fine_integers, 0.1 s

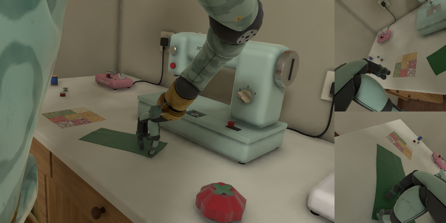R 489 -161 12, -4 5 -100, 77 64 0, 13, tips 13 21 104, 13 57 105, 5 37 62. L 449 93 223, 0 0 -100, -100 0 0, 81, tips 13 10 103, 18 -89 104, 3 -89 105. Camera -166 -203 319, 95 0 -31, 3 -100 8
48899,-16126,1229,-13159,-27866,-459,1319,1263,2113,10415,1303,5730,10520,537,3655,6233,44874,9273,22346,-22211,22215,42,8060,1268,1027,10333,1784,-8899,10428,347,-8948,10526

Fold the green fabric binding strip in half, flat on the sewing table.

47699,-16743,1120,-13514,-27682,-477,1305,1263,2111,10516,1326,5726,10509,531,3667,6307,44903,9303,22321,-22213,22212,21,8060,1268,1027,10333,1784,-8899,10428,347,-8948,10526
